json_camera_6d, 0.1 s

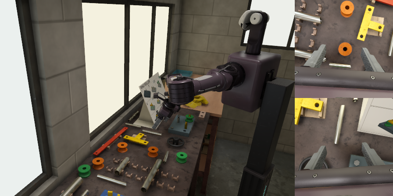R 126 130 1553, -49 79 37, 9 -38 92, 76. L 48 141 1281, -49 77 41, 22 -35 91, 76. Base. Camera 822, 4 -93 -37
{"right": {"position": [0.126, 0.130, 1.553], "rotation": [-0.868, -0.484, -0.111, 0.093, -0.379, 0.921], "gripper": 0.076}, "left": {"position": [0.048, 0.141, 1.281], "rotation": [-0.844, -0.536, -0.002, 0.218, -0.347, 0.912], "gripper": 0.076}, "base": [0.000, 0.000, 0.000]}

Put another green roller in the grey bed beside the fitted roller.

{"right": {"position": [0.106, 0.155, 1.510], "rotation": [-0.870, -0.445, -0.212, -0.030, -0.382, 0.924], "gripper": 0.076}, "left": {"position": [0.033, 0.164, 1.233], "rotation": [-0.861, -0.496, -0.110, 0.089, -0.359, 0.929], "gripper": 0.076}, "base": [0.000, 0.000, 0.000]}
